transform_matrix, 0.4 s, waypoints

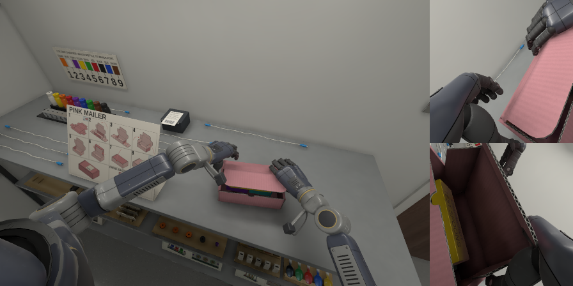R 592 -83 961, 74 12 -67, 37 75 55, 54, tips 14 12 124, 20 82 125, 4 81 125, -12 76 122, -28 78 110. L 549 108 1000, 27 -9 -96, -83 48 -28, 79, tips 15 1 124, 21 -94 126, 4 -93 125, -12 -94 122, -28 -94 107. Base. Head 16 43. Camera 112 24 1526, 70 20 -68, 28 -96 0
right matrix: -0.564 0.374 0.736 0.592 0.654 0.746 0.122 -0.083 -0.503 0.550 -0.666 0.961; gripper: 0.054; thumb: 0.014 0.012 0.124; index: 0.020 0.082 0.125; middle: 0.004 0.081 0.125; ring: -0.012 0.076 0.122; little: -0.028 0.078 0.110
left matrix: -0.483 -0.834 0.266 0.549 -0.874 0.477 -0.092 0.108 -0.050 -0.277 -0.960 1.000; gripper: 0.079; thumb: 0.015 0.001 0.124; index: 0.021 -0.094 0.126; middle: 0.004 -0.093 0.125; ring: -0.012 -0.094 0.122; little: -0.028 -0.094 0.107
base: 0.000 0.000 0.000
head: 0.281 0.752

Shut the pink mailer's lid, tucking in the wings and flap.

right matrix: -0.560 0.377 0.738 0.593 0.654 0.747 0.115 -0.084 -0.509 0.547 -0.665 0.960; gripper: 0.053; thumb: 0.015 0.013 0.124; index: 0.021 0.081 0.125; little: -0.027 0.078 0.110
left matrix: -0.357 -0.930 -0.090 0.539 -0.933 0.359 -0.013 0.095 0.044 0.080 -0.996 1.020; gripper: 0.078; thumb: 0.015 0.000 0.124; index: 0.022 -0.095 0.126; middle: 0.004 -0.094 0.125
